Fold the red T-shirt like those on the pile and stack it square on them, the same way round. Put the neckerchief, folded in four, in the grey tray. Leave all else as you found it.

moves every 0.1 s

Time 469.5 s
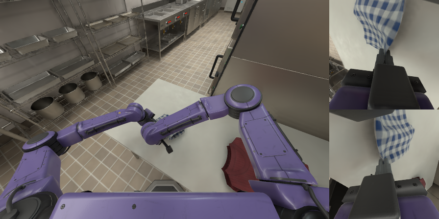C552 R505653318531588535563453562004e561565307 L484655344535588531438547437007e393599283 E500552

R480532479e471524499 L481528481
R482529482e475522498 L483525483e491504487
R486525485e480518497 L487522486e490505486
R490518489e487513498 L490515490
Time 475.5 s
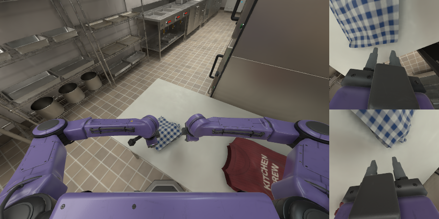C552 R535648318497596527496473596046e616580284 L484652308498600507536507407037e401592294 E500552

R525503511506486500500 L519504494498476499500
R524503510506486500500 L519504495499477500500
R521503509506487500500 L518505495499478500500
R518504507506488500500 L517505496499480500500e518502508
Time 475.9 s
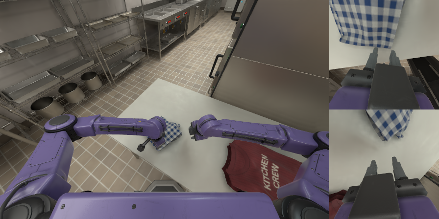C552 R543649322491594532480466592046e624581275 L491654307496600505560506420037e408591298 E500552

R514504506505491500500 L513505497499484499500
R510503504503493500500 L510504498499488499500
R506502502502496500500 L506502499500493499500
hold
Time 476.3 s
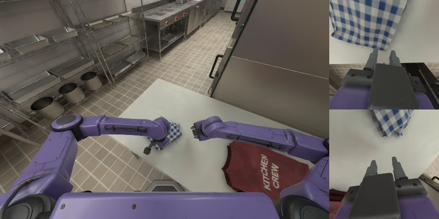C552 R547650323489593535473463589046e627581269 L494655306497600504570505429037e412593299 E500552

L501500500500499500500
hold
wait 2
L500504499500502500500
L500508498500504500500
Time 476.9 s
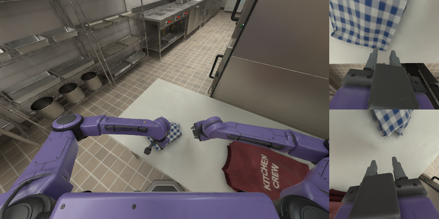C552 R547650323489593536473463589046e627581269 L494656306497600504570505429037e413593300 E500552

L500514496500506500500
L500517496500508500500e501513496
L500520496500507500500e501515495
L500520498500506500500e501514495
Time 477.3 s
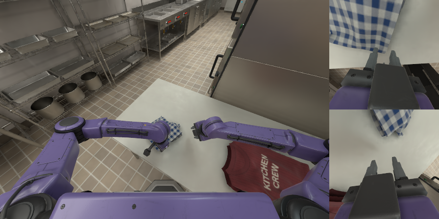C552 R547650323489593536473463589046e627581269 L494661305497600504564505424037e413596298 E500552

L500519498500504500500e501511496
L499517499e501510496
L499514500
L499511501
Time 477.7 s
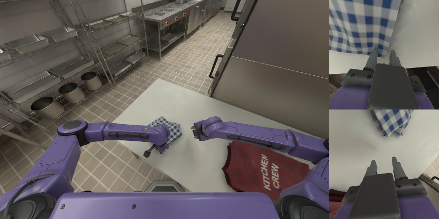C552 R547650323489593536473463589046e627581269 L494666304497600504562505421037e413600297 E500552

hold
hold
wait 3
L500501500
L500502500
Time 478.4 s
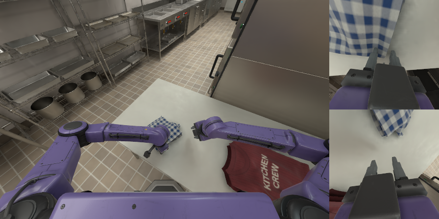C552 R547650323489593536473463589046e627581269 L494669305497600504562505421037e413600297 E500552

L500503500
L500504500
L500504500
L499504500
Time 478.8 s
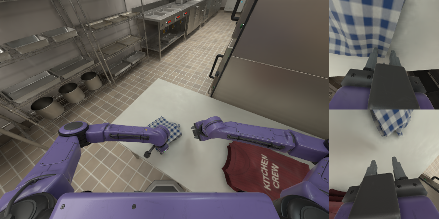C552 R547650323489593536473463589046e627581269 L494670305497600504562505421037e413601297 E500552

L499504500
L499504500500500500500
hold
L499503500
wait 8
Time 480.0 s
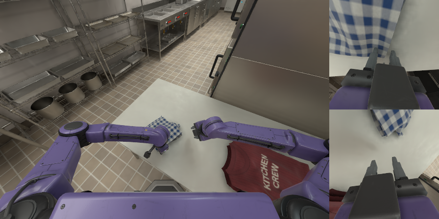C552 R547650323489593536473463589046e627581269 L494670305497600505562506421037e413601297 E500552

L500503500499500500497
hold
L500503499499500500497
hold
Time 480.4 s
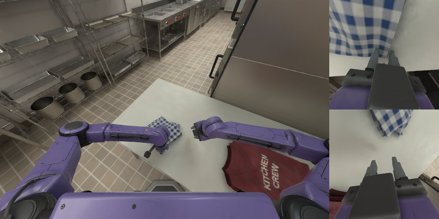C552 R547650323489593536473463589046e627581269 L494670305496600504562506421031e414601297 E500552

L500503499500500500497
hold
L500503499499500499497
L500503499499500499500
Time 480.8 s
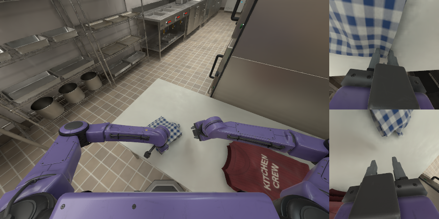C552 R547650323489593536473463589046e627581269 L494670305496600505562506421026e414601297 E500552

L500503499499500499497
hold
L500503499499500500497
hold
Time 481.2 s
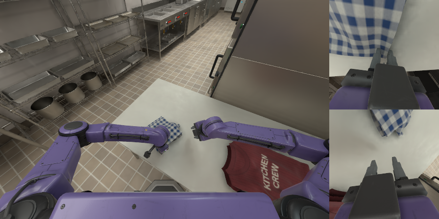C552 R547650323489593536473463589046e627581269 L494670305497600505562506421022e413601297 E500552

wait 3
L499503500500500500500
hold
L498503501
L498503502500500500500
L497503502
L497503503
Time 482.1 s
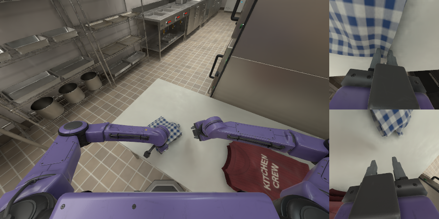C552 R547650323489593536473463589046e627581269 L494670305496600505561506421022e413600297 E500552

L497503503500500501500
hold
L498503502
L498503502500499500497
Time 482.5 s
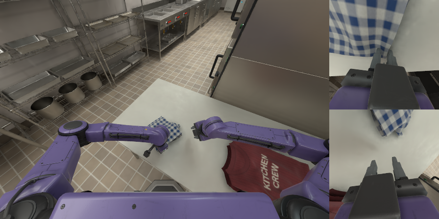C552 R547650323489593536473463589046e627581269 L493670306495600505561507421021e413600297 E500552

L497503503500499500496
hold
L497503503500500500497
hold
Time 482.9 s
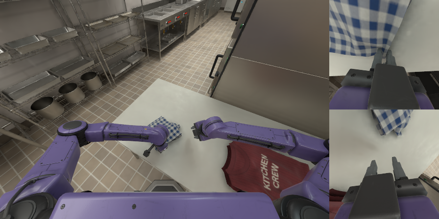C552 R547650323489593536473463589046e627581269 L493670307495600506562507422016e413600297 E500552

L497503503500500500497
hold
hold
L498503501500500500497
